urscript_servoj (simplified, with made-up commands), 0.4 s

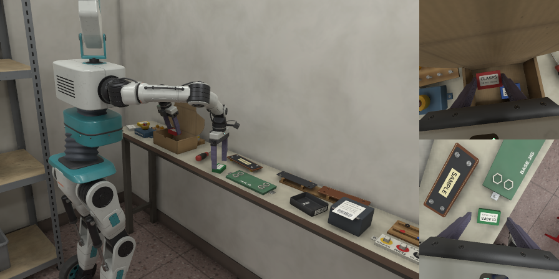R joints 98 56 -123 88 -87 65 -78, 486 -385 843, 2 -5 -100, -95 -32 0, 104. L joints 58 13 -64 88 39 -94 61, 550 41 880, 35 0 -94, 0 -100 0, 69. Torso joints 391. Base. Camera -645 -1425 1518, 67 66 -34, 71 -70 4
right: servoj([1.7116, 0.9775, -2.1460, 1.5419, -1.5269, 1.1282, -1.3552])
right: rq_move(48)
left: servoj([1.0105, 0.2336, -1.1220, 1.5432, 0.6747, -1.6491, 1.0591])
left: rq_move(118)
set_torso([0.391])
set_base([0.000, 0.000, 0.0000])

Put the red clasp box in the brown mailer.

right: servoj([1.6553, 0.9549, -2.1485, 1.5092, -1.5408, 1.0779, -1.3542])
left: servoj([0.9390, 0.2283, -1.1681, 1.4653, 0.6088, -1.5226, 1.0526])
left: rq_move(125)
set_base([0.000, 0.000, -0.0003])
